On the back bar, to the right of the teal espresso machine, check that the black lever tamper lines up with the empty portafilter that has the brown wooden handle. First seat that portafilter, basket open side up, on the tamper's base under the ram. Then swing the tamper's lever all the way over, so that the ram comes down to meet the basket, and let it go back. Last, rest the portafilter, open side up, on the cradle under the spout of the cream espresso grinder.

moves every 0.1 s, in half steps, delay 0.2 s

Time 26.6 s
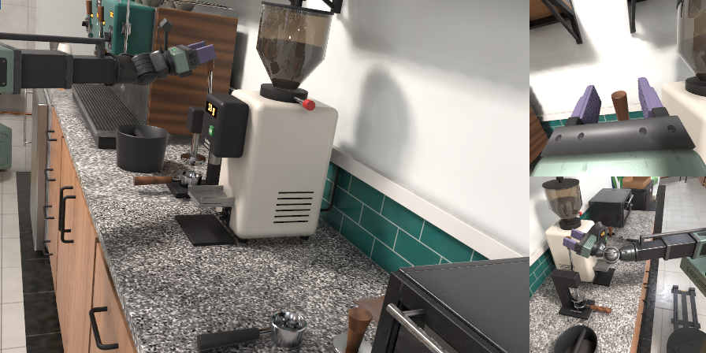C518 R462537632586466539541500409059e402554594

R471586496480500547500
R475590503478500549500
R477590507478500549500
R481590512476500548500
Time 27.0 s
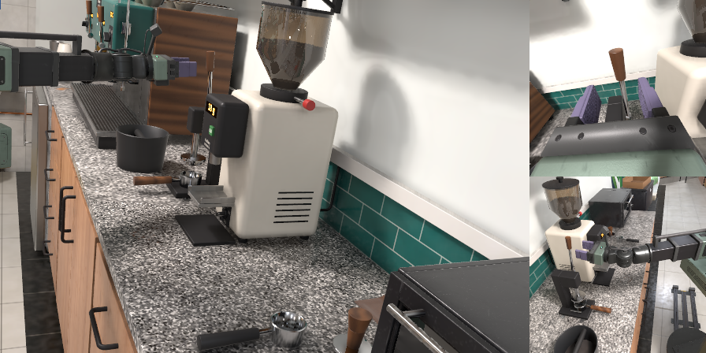C518 R453554630591500541541500409059e393554591

R482588515476498548500
R485580517480498547500
R486570514482500541500
R488556513483500534500
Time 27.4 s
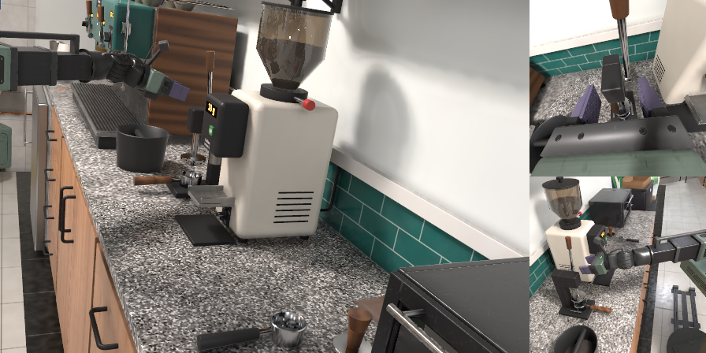C518 R449572633584538538542499409059e393554595

R489544511487500528500
R492532507491500521500
R495520504493500516500
R496512501
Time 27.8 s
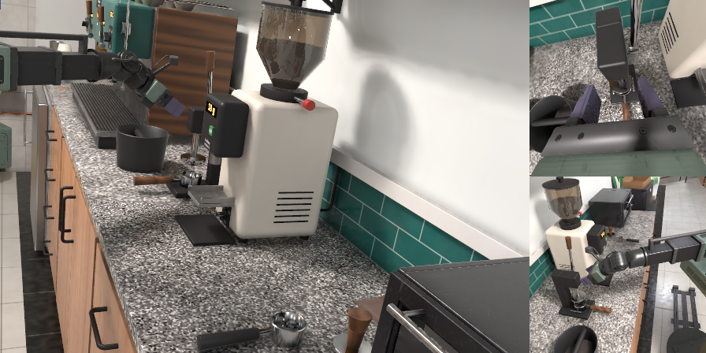C518 R447583636572561533542500409059e397554600

R500504500
hold
hold
hold
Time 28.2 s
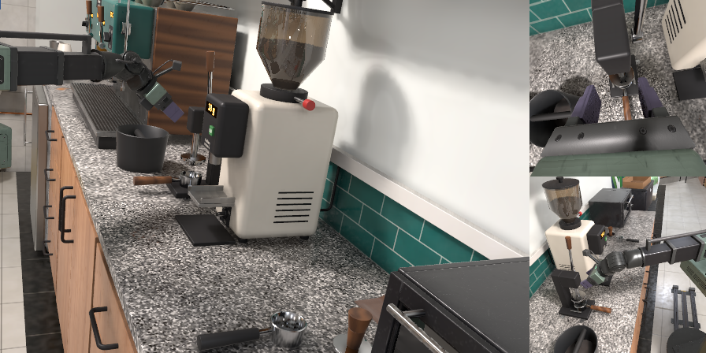C518 R446586636569565532542500409059e397554601

hold
hold
hold
R502500499
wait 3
R500502500
R500510500e500510500
R500522500e498522501
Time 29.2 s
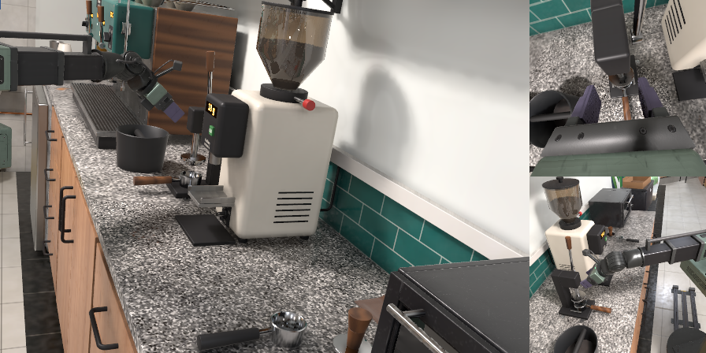C518 R446586636569565532542500409059e398554601

R500534500e498534501
R500542500e500540500
R500550500e503542501
R500558500e505542502
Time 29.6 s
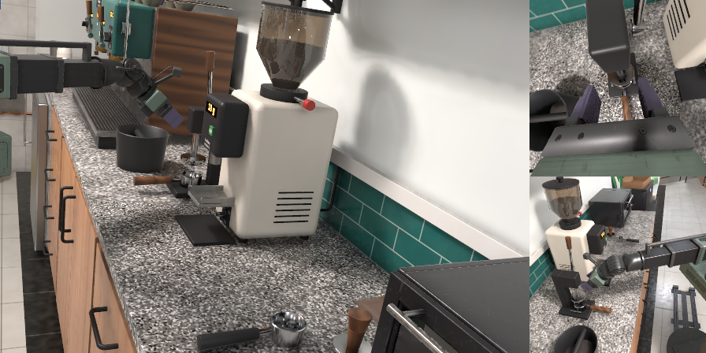C518 R446593636569565532542500409059e398561601

R500554500e503542501
R500550500e501542502
R500550500e500542500
R500552500e501542502
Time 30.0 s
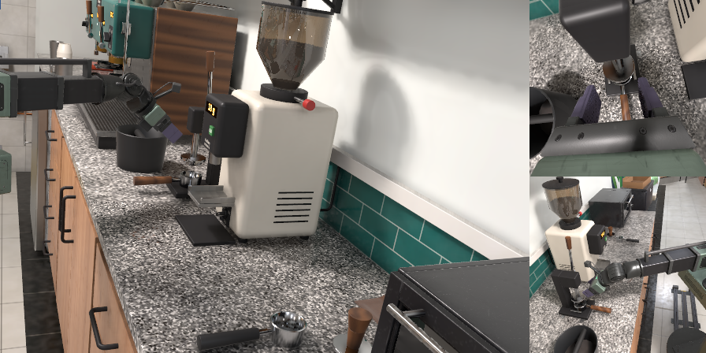C518 R446603636568566531542500409059e398571601

R500550500e500542500
R500548500e500542500
R500550500e500542500
R500552500e501542502
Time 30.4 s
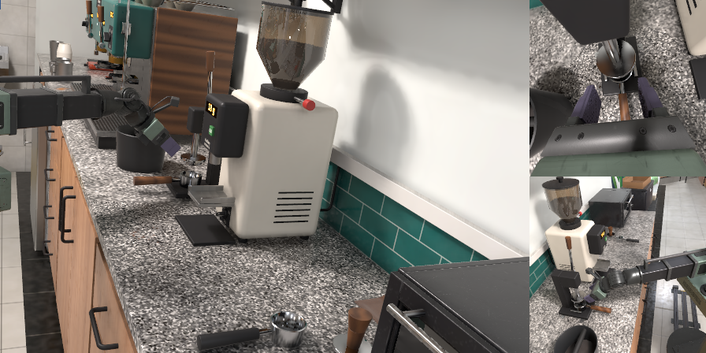C518 R446613636568566531542500409059e398581601

R500552500e501542502
R500550500e500542500
R500550500e500542500
R500550500e500542500
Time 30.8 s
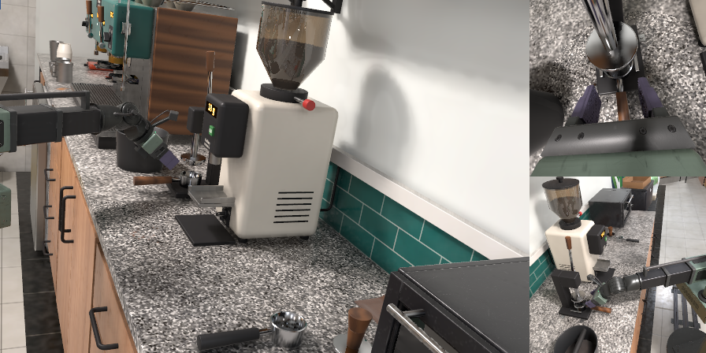C518 R446623636568566531542500409059e398591601

R500546500e498542501
R500538500e495542498
R500526500e496530500
hold
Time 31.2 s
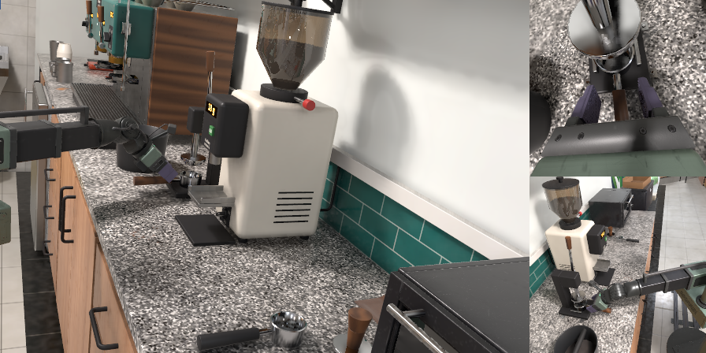C518 R446633636569565532542500409059e398601601

hold
hold
R500502500
hold
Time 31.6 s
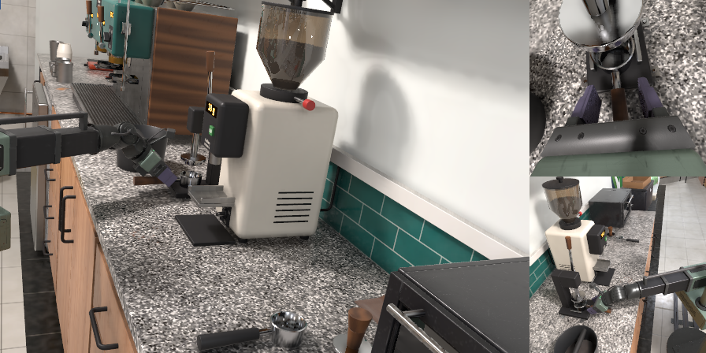C518 R446634636569565532542500409059e398602601

R500502500500500500488
R498504501499502503500
R498508501498502505460
R498506501499502503460
R500502500500502500460
R500500500500500500461
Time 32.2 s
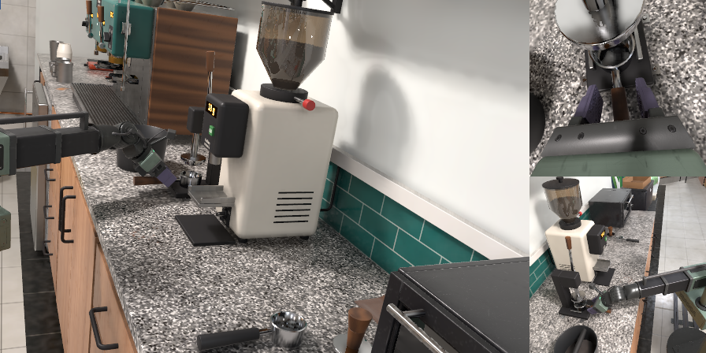C518 R446635636568567530540500409039e398602602

R500500500
hold
hold
R497494499501500497500
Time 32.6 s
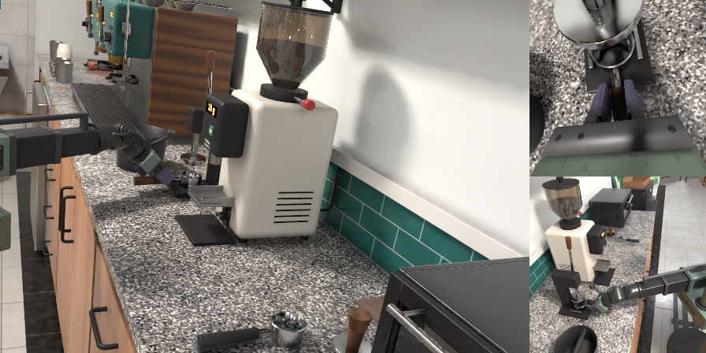C518 R446635636568567530540500409023e398602602

R490486497503500492500
R472482487506500487500
R450480477506500487500
R430480465506500487500
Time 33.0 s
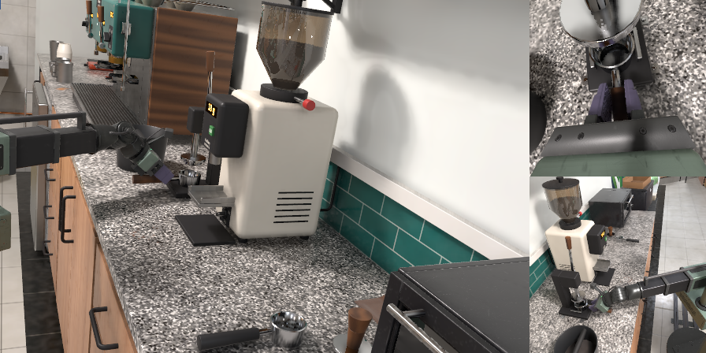C518 R443633635572563531540500408023e394602600

R419480458506502489500
R437486454503508492500
R469490448502516493500
R497494454500520496500
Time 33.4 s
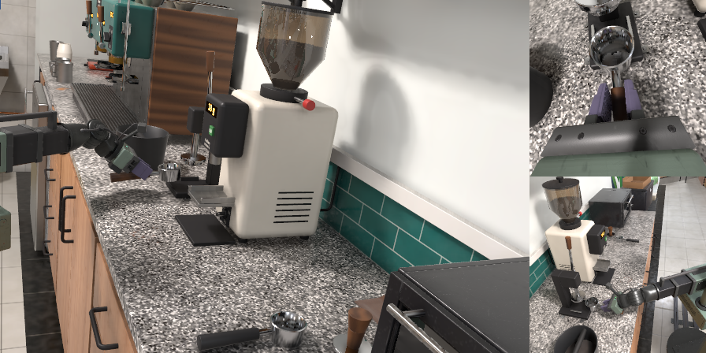C518 R428629626577556531537500407023e377602590

R512496465501518497500
R514498480502512499500
hold
hold
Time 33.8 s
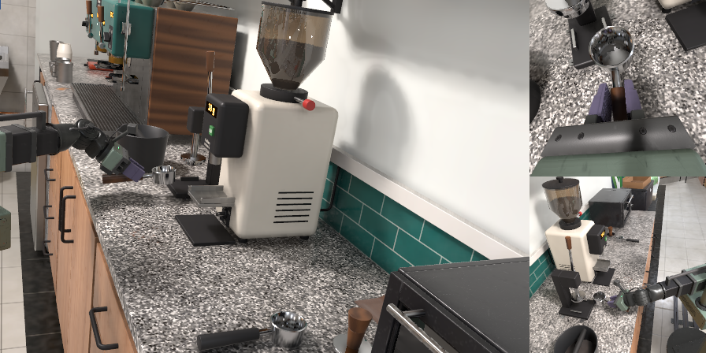C518 R429629618581556521525500403023e376602587

hold
R500496500500500496500 B504498501
B512493505
B523488509
B533483513
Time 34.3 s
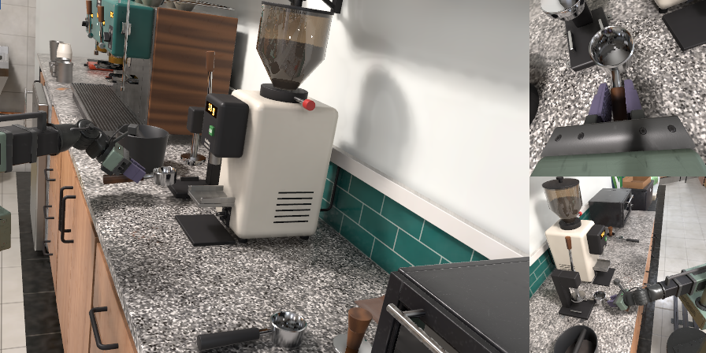C518 R429629618581555521525500403023e376602585

B541477516
B547473519
B551470521
B553468522
